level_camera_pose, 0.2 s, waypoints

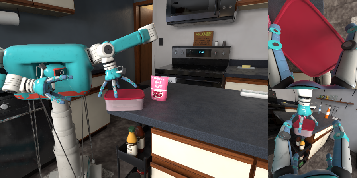R -299 182 673, 98 15 12, 1 54 -84, 126, tips 0 -73 123, 73 0 123, 0 73 123, -73 0 123. L -82 231 758, 24 97 -1, 4 -2 -100, 126, tips 0 94 108, 93 0 110, 0 -95 109, -93 0 110. Camera 299, -1 27 96, 100 2 0
R425546418598515512501554416126t500500500i500500500m500500500r500500500 L479558439524597499504498400126t500500500i500500500m500500500r500500500

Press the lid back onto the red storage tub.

R425546418598515512502554416126t500501500 L480552439524597499498499400126t500498502i498500501m500502501r502500501
